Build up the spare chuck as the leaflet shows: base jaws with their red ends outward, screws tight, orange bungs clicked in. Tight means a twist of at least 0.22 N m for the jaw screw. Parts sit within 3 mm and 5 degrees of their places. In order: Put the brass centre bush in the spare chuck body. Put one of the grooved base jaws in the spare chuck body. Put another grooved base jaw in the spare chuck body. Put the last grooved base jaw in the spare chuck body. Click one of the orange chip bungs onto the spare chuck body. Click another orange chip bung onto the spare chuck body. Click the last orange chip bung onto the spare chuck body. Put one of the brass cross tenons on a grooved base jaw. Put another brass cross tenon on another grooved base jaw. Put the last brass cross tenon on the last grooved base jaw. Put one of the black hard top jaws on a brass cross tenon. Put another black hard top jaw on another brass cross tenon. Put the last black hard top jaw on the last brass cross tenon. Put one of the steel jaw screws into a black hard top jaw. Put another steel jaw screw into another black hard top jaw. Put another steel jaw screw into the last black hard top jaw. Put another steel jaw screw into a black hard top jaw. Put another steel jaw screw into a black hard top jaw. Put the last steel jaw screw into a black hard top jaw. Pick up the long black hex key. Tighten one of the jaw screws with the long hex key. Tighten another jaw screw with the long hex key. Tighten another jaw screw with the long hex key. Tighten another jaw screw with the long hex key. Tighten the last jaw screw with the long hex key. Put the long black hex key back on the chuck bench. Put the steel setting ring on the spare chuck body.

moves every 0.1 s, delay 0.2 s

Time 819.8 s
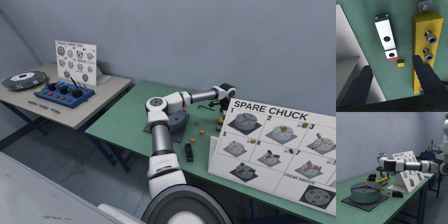C545 R594637357533594491526500596062e490583328

R497523501
R499518500
R500513500
R500508500
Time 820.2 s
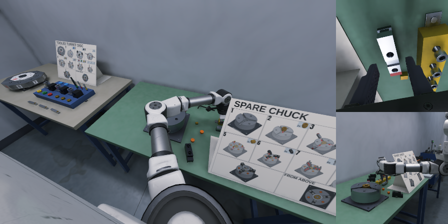C545 R592646357533594491526500596042e488587328

R500504500
hold
hold
hold
